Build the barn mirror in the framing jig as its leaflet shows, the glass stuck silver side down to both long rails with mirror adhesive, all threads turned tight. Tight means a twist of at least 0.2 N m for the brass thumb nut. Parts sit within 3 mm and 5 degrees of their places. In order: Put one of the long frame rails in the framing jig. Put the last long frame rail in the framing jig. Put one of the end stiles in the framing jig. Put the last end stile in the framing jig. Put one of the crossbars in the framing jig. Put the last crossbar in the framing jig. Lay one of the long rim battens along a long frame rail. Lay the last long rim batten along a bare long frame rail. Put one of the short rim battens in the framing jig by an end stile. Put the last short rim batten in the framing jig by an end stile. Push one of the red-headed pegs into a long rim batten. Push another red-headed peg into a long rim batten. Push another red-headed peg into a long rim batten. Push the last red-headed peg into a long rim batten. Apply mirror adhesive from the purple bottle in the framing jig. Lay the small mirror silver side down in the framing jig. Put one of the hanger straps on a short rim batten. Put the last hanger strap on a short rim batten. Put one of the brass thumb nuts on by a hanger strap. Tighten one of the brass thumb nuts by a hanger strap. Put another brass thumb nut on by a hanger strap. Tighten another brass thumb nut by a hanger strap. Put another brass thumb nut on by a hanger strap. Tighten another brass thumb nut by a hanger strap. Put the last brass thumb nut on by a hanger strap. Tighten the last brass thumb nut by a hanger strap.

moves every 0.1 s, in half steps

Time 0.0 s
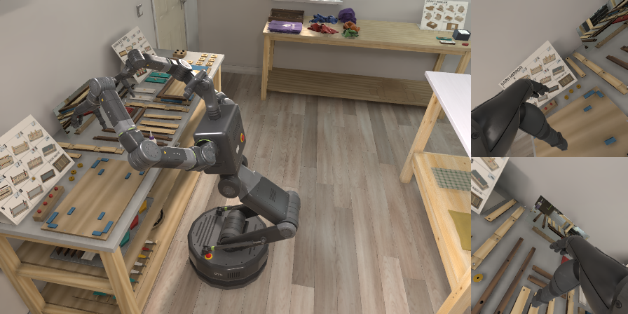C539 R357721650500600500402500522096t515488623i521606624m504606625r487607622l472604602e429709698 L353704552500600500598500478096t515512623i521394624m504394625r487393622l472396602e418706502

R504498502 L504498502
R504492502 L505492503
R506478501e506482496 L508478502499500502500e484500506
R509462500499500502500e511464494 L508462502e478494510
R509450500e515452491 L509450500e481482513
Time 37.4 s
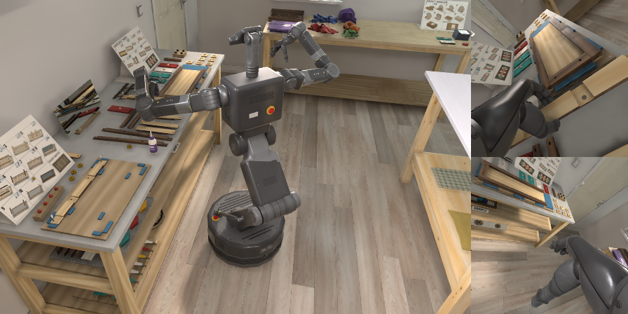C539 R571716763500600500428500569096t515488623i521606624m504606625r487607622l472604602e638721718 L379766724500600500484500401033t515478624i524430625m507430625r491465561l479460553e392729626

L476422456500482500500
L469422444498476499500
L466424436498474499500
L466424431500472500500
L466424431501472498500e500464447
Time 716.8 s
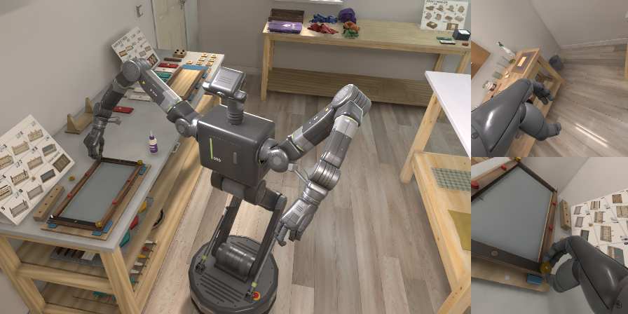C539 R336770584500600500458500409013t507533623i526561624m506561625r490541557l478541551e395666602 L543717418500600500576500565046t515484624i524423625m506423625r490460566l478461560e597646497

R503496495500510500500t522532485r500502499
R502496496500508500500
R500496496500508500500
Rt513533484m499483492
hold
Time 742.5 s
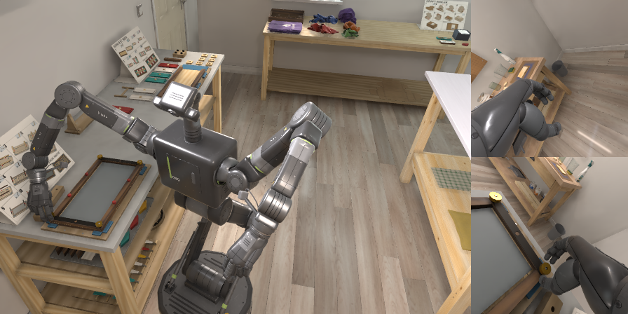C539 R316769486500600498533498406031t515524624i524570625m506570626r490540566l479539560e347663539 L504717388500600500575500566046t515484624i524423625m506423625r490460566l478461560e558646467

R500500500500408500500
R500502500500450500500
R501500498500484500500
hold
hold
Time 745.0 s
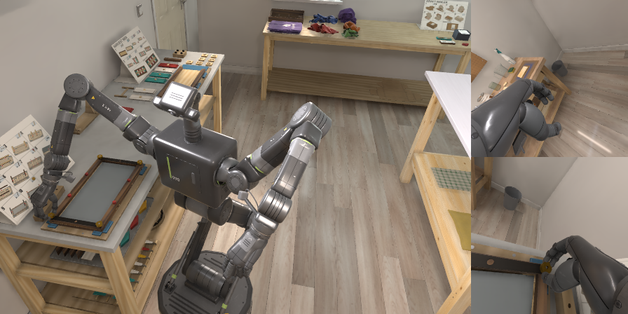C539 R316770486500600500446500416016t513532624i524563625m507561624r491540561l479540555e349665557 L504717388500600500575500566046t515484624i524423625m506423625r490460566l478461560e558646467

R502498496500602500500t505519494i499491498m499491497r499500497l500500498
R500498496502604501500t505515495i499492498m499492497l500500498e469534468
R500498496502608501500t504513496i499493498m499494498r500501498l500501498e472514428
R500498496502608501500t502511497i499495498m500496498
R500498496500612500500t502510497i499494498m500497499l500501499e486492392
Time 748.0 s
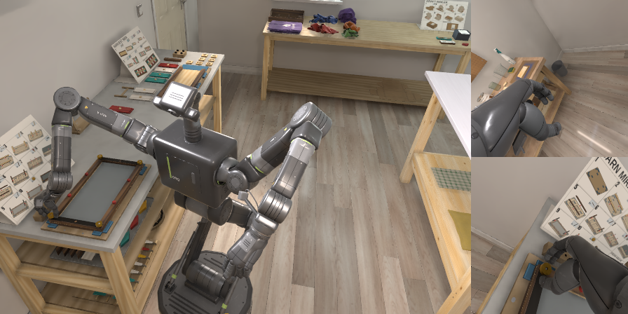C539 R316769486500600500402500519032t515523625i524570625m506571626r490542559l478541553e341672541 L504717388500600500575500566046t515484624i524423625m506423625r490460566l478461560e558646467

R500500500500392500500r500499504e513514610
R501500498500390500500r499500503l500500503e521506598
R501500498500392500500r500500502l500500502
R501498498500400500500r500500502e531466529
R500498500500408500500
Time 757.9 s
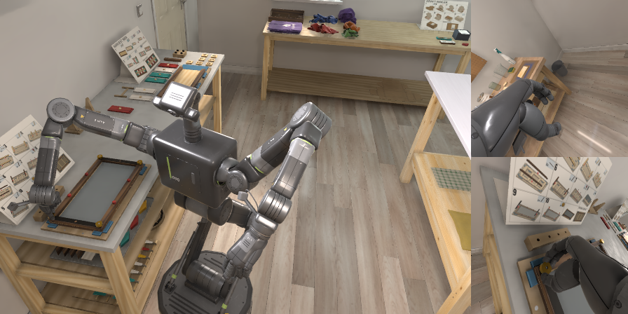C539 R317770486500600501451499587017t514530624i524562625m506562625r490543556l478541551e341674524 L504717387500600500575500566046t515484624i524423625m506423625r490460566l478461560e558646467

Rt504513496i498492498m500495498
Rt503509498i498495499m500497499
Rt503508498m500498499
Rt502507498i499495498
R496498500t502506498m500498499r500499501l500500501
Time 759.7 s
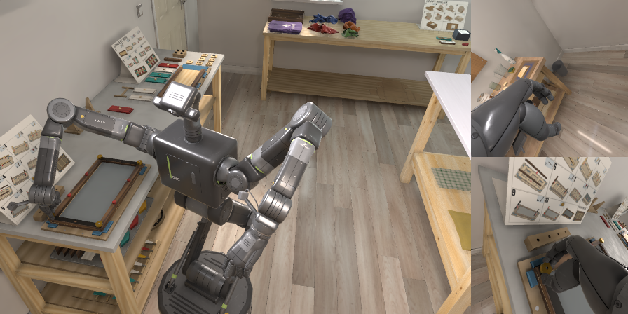C539 R317770486500600500451500587017t513530624i523562625m506561624r490543556l478541551e340675524 L504717388500600500575500566046t515484624i524423625m506423625r490460566l478461560e558646467

R496498498500496500500t502508498i499496499m500497499
R496498498500490500500t500499500i499500500m500500499
R496498498500480500500i500501500m500501500
R498500499498446499500t500499500i500502500m500502500
R497500501500412500500t500499500i500502500m500502500
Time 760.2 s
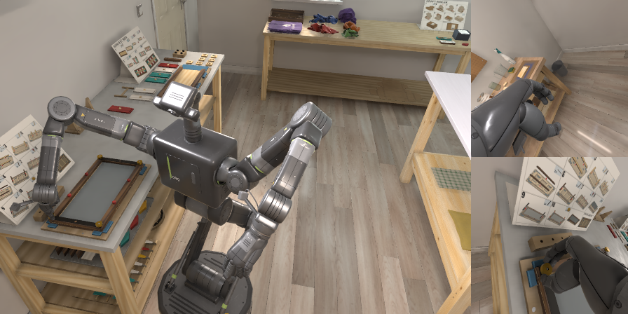C539 R316770486500600500434500575021t513527624i523564625m506563625r490543556l478541551e341674528 L504717387500600500575500566046t515484624i524423625m506423625r490460566l478461560e558646467

R500498500500394500500t500497500i500504500m500504500
R502498501500390500500t501496500i500505500m500506501r500498503l501499504
R502500501500388500500t501496500l500499503e506512611
R502500501500390500500t501499500r500498507l501498505
R503500499500390500500i501501500r500500504l500499503e523506599
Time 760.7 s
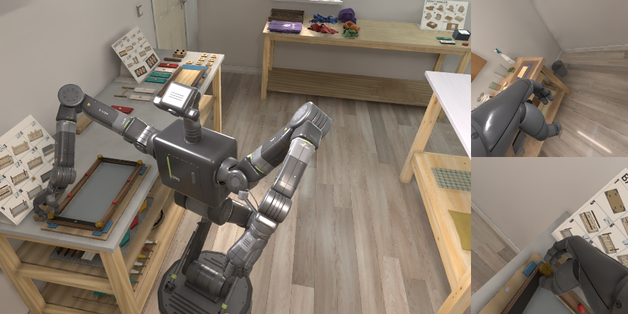C539 R316770486500600501401500486032t514522624i523569625m506569625r490541560l478540554e342675553 L504717388500600500575500566046t515484624i524423625m506423625r490460566l478461560e558646467

R501500498499392497500m501501500r500500503
R501500498500402500500r500500502l501500502e529460522
R498498499500410500500r500500502l501500502
R496498498500416500500r500500502
R495496496497418501500r500500502l500500502
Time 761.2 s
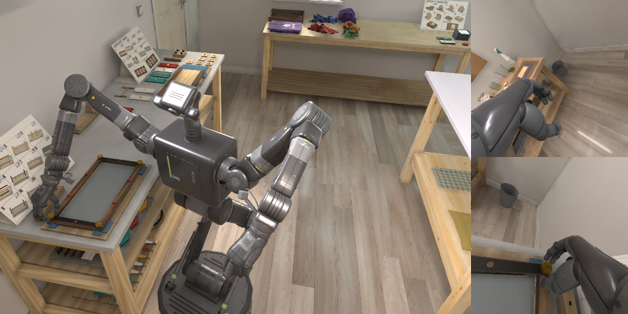C539 R316770486500600501449501414032t514523624i524570626m507570626r490541565l479539558e349664554 L504717388500600500575500566046t515484624i524423625m506423625r490460566l478461560e558646467

R497498497498420499500e504472418
R499500497501412498500r500499501
R500500500501400498500e478522452
R501498498501394498500
R502500501501394498500
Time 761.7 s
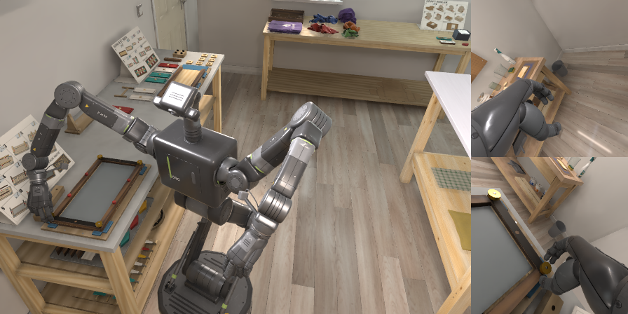C539 R316770486499600500532501405032t514523624i524570626m507570626r490540566l479539560e346664537 L504717388500600500575500566046t515484624i524423625m506423625r490460566l478461560e558646467

R500500500501424498500
R500500500501466498500
hold
hold
hold
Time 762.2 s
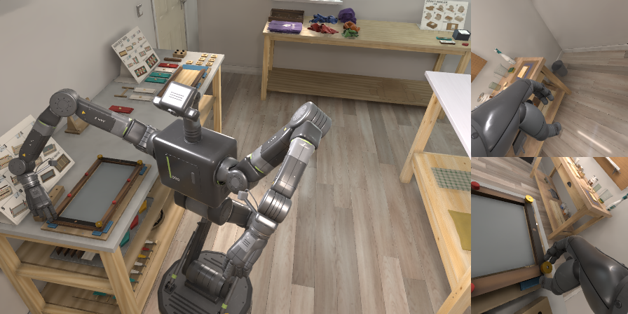C539 R316770486499600501562501422032t514523624i524570626m507570626r490540566l479539560e343668533 L504717388500600500575500566046t515484624i524423625m506423625r490460566l478461560e558646467

hold
hold
R503498497
hold
hold
hold
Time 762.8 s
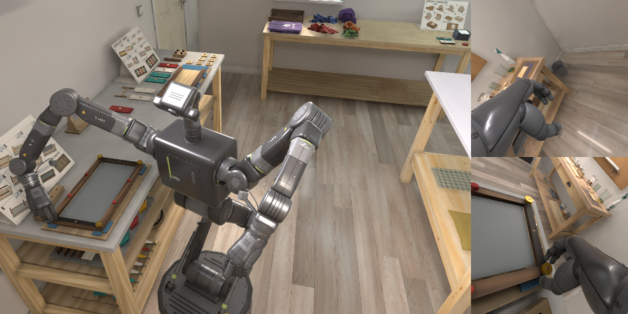C539 R317770486500600501562501421032t514523624i524570626m507570626r490540566l479539560e343668533 L504717388500600500575500566046t515484624i524423625m506423625r490460566l478461560e558646467

R499500497498502499500t501504500i500496500m500496500
R499500497498506499500t501506500i500494500m500494500
R500500500498512499500i500494500
R500500500500524500500t500505500m500496500
R501498498500556500500t500504499i499498499m500498499
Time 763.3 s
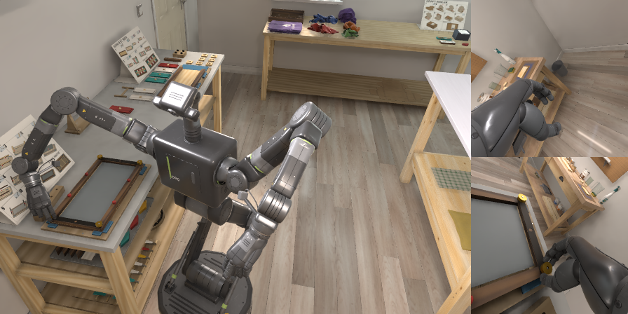C539 R316770486500600500554500416021t515528625i524564626m507564626r490540566l479539560e344667535 L504717388500600500575500566046t515484624i524423625m506423625r490460566l478461560e558646467

R501498498500590500500t501515495i498493497m499493496r500500498l500500498
R501498498500606500500t503525491i498488496m499489495r500500497l501500497
R501496498500608500500t504526490r500500497
R501496498500606500500t505528489i498487496m500489495r500500497l501501497
R501498498500602500500t505526490i498488496r500500497
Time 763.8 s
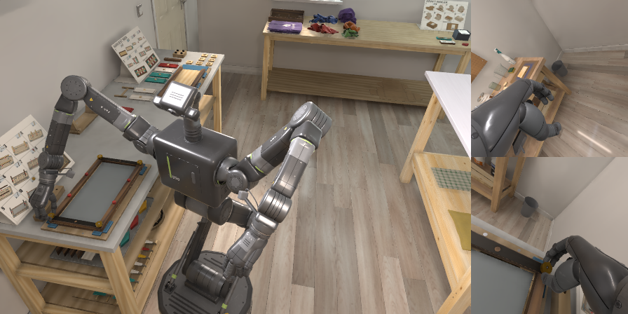C539 R316770486500600499459500409017t514531624i524563625m507562624r490540562l479540556e349662549 L504717388500600500575500566046t515484624i524423625m506423625r490460566l478461560e558646467

R502498496500600500500t504524491i498488496m499490496r500500497l500500498e489548576
R502498496502600501500t504521492i498489496m499491496r500500497l500500498
R502496496502602501500t504519494i498490497m499492497l500500498e472550505
R500496496502608501500t504517494i499491497m500493497r500501497l500501498e467534461
R500498496501610503500t503516495l500501498e470514422
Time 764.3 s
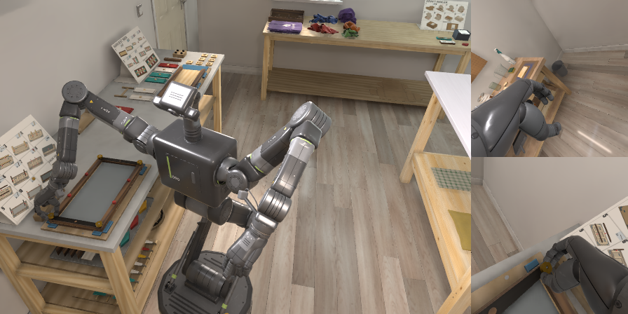C539 R317770487500600500402500479017t515530624i524563625m506562624r490540558l479541552e344674557 L504717388500600500575500566046t515484624i524423625m506423625r490460566l478461560e558646467

R500496496501610503500m500494498e479498398
R498496495500610500500r499501499l500501499
R498498495500610500500t502518494e496494395
R497498497500608500500r500502499
R497496497500608500500
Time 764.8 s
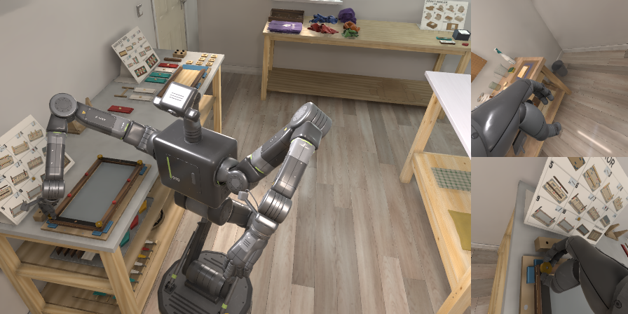C539 R317770486499600500430500571018t514530624i524563625m506562625r490542556l478542551e341673531 L504717387500600500575500566046t515484624i524423625m506423625r490460566l478461560e558646467

R499496497500582500500
R498498499500538500500
R498498499500510500500
R498496499
hold
R498498499500498500500t502508498i499496499m500497499
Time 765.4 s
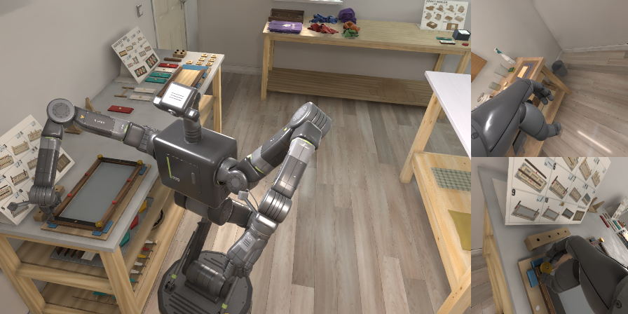C539 R317770486499600501451499587018t514530624i524563625m506562625r490543556l478542551e340675524 L504717388500600500575500566046t515484624i524423625m506423625r490460566l478461560e558646467

R498498499500496500500t500499500i500501500m500501500
R498496499500492500500
R498498499498488499500t500499500i500502500m500502500
R500498500500460500500t500499500i500502500m500502500
R500500500501422498500t500497500i500503500m500503500
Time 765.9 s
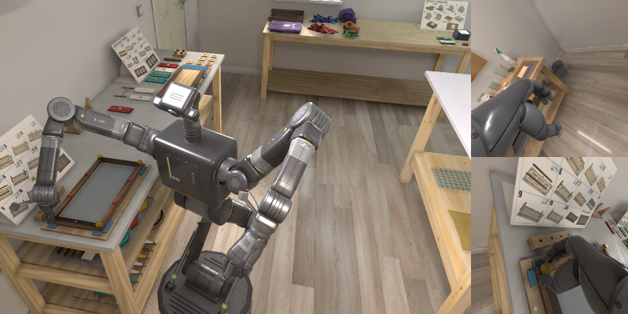C539 R316770486499600500444500583022t514527624i524565625m506565625r490543556l478542551e340674527 L504717388500600500575500566046t515484624i524423625m506423625r490460566l478461560e558646467

R500500500501398498500t501496500i500504500m500505500r500498503l500500502
R501500503500392500500t501497500r500498506l500499503
R501498503500392500500i500502500r500498506l501498506e505504604
R500498500500390500500i500501500r500500502l500499504
R501500498500390500500r500500502l500500503e519510603
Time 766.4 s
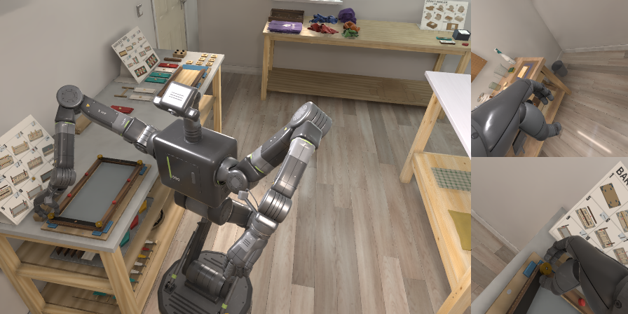C539 R316770486500600501400500495031t515524624i524569625m506570625r490540562l479540556e342674551 L504717388500600500575500566046t515484624i524423625m506423625r490460566l478461560e558646467

R502502496500390500500i500501500r500500502l500500502
R501498498500396500500e532470541
R500498500500408500500r500500502
R498498499500414500500r500500502l500499501
R495498497500416500500
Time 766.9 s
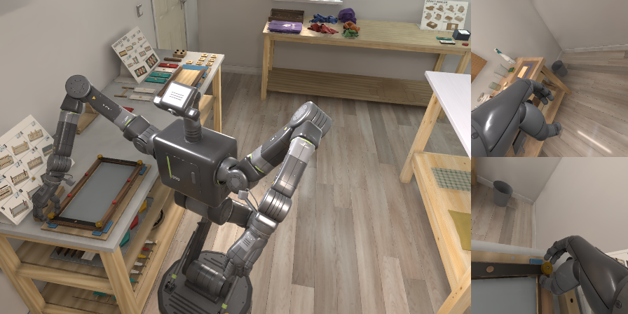C539 R317770486499600501443500418031t515524624i524570625m506570625r490540565l478540559e348666557 L504717388500600500575500566046t515484624i524423625m506423625r490460566l478461560e558646467

R495498496500416500500
R498498495500412500500e499480411
R502498496501402498500l501500500e483514446
R500500500501394498500
R501502503502390496500e465548471
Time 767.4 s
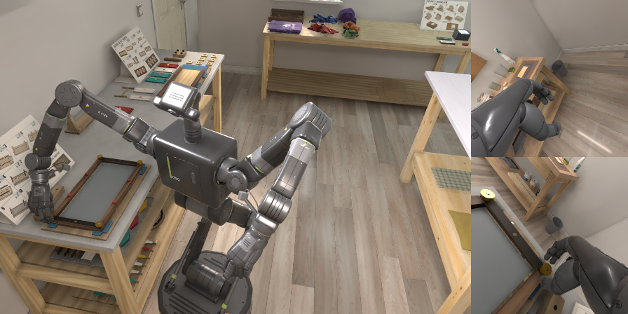C539 R317770486498600500525501403031t515524624i524570625m506570625r490540566l479539559e347663538 L504717388500600500575500566046t515484624i524423625m506423625r490460566l478461560e558646467

R499500502502410496500
R498498499501456498500
R500498496500488500500
hold
hold
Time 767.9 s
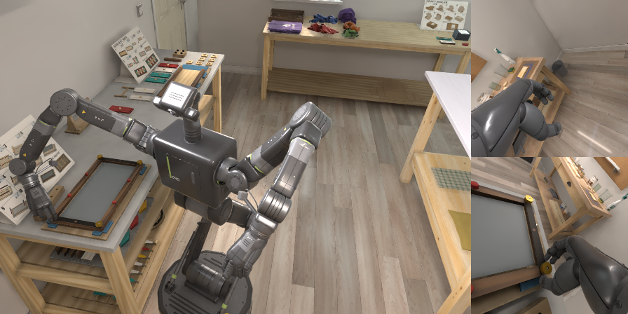C539 R316770486499600501562501422031t515524624i524570625m506570625r490540566l479539559e343668534 L504717388500600500575500566046t515484624i524423625m506423625r490460566l478461560e558646467

R501498498498504499500t500504500i500496500m500495500
R501498498499506497500
R503500499499512497500t500504500i500496500m500495500
R501500498500524500500t500503500i500496500m500496500
R501498498500558500500t501500500i500501500m501500500
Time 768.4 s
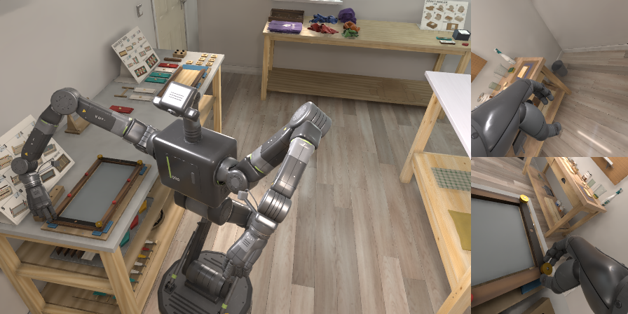C539 R317770486500600500556500417023t514527624i524566625m506564625r490540566l479539559e344668536 L504717388500600500575500566046t515484624i524423625m506423625r490460566l478461560e558646467

R501496498500590500500t501508498i499498499m500497498r500500499l500500499
R503498499500606500500t502521493i498492497m500491496r500500497l500500498
R502498501500608500500t504532487i498485495m499486493l500500497
R501498498500606500500t505531487m499487494r500500497
R501498498500608500500i498485495m499486494r500500497l501501498
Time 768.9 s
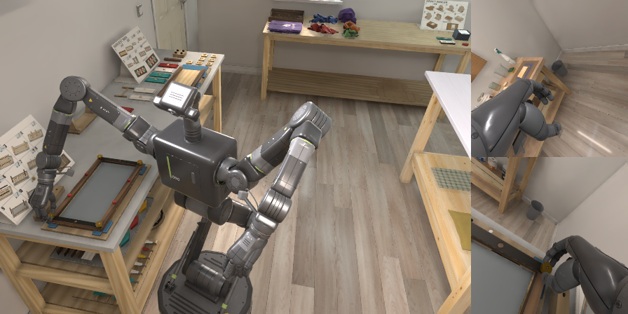C539 R317770486500600500476500403016t513531623i524563624m506562624r491540563l479539557e349662550 L504717388500600500575500566046t515484624i524423625m506423625r490460566l478461560e558646467

R502498496502606501500t506530487l501501498e489538561
R502498496502604501500t506529488r499500497l500501498
R500498496500606500500t506527489i498486495l500500498e473540492
R499498497500608500500t505525491i498487496m500488496r500501497l500500498e472524450
R499498497502610501500t504523492i498488496m500490496l500501498e475506416
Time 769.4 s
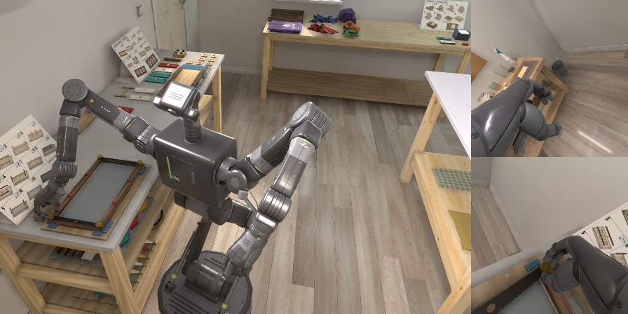C539 R317770486501600499404500474016t515531623i524563624m506561624r490540558l479540553e344671554 L504717388500600500575500566046t515484624i524423625m506423625r490460566l478461560e558646467

R500498496502610501500t503521493i497489497m500491497r500501498
R500498496502610501500t503518494i498490497m499493497r499501499l500501499e490492397
R499498497500608500500t503516495i498492498m499494498l500501499
R499498497500608500500t503514496i499493498m500495498r500501499
R499498497500606500500t503513496r500502499e492524437
